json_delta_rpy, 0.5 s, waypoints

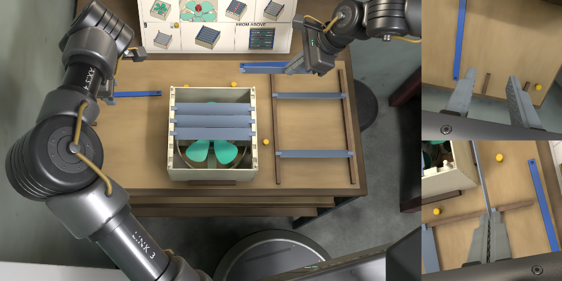R 578 -59 158, 6 46 -89, 96 -25 -6, 1. L 605 367 197, 0 0 -100, -97 24 0, 37. Base. Camera 168 260 1045, 30 -9 -95, -25 -97 1

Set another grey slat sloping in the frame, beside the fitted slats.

{"right": {"position": {"x": -23.0, "y": 148.4, "z": 26.5}, "rotation": {"roll": 0.8, "pitch": -1.0, "yaw": 0.0}, "grip": 0.00}, "left": {"position": {"x": 0.2, "y": 0.1, "z": -0.1}}}
